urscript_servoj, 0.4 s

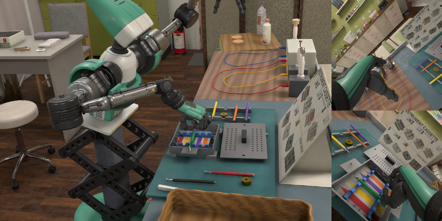R joints 137 76 -117 133 79 -56 41, 472 -184 80, -2 7 -100, 93 36 1, 8, tips 18 30 107, 18 64 108, 7 43 74, -10 40 66, -22 38 59. L joints 140 56 -68 91 89 -110 35, 480 281 410, 0 0 -100, -100 0 0, 96, tips 15 12 123, 21 -106 124, 4 -106 125, -13 -107 122, -28 -104 102. Torso joints 149. Base. Camera 893 -1366 765, -37 82 -43, 92 38 -8
servoj([2.3929, 1.3323, -2.0343, 2.3145, 1.3733, -0.9828, 0.7139]) # right
rq_move(233) # right
set_thumb([0.018, 0.030, 0.107]) # right
set_index([0.018, 0.064, 0.108]) # right
set_middle([0.007, 0.043, 0.074]) # right
set_ring([-0.010, 0.040, 0.066]) # right
set_little([-0.022, 0.038, 0.059]) # right
servoj([2.4365, 0.9708, -1.1853, 1.5848, 1.5551, -1.9277, 0.6090]) # left
rq_move(0) # left
set_thumb([0.015, 0.012, 0.123]) # left
set_index([0.021, -0.106, 0.124]) # left
set_middle([0.004, -0.106, 0.125]) # left
set_ring([-0.013, -0.107, 0.122]) # left
set_little([-0.028, -0.104, 0.102]) # left
set_torso([0.149])
set_base([0.000, 0.000, 0.0000])

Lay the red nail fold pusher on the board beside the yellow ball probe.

servoj([2.3311, 1.2350, -2.0199, 1.8493, 2.0121, -0.9641, -0.4070]) # right
rq_move(231) # right
set_thumb([0.018, 0.030, 0.106]) # right
set_middle([0.007, 0.044, 0.075]) # right
set_little([-0.021, 0.039, 0.059]) # right
servoj([2.4385, 0.9692, -1.1848, 1.5830, 1.5547, -1.9294, 0.6086]) # left
set_base([0.000, 0.000, 0.0002])
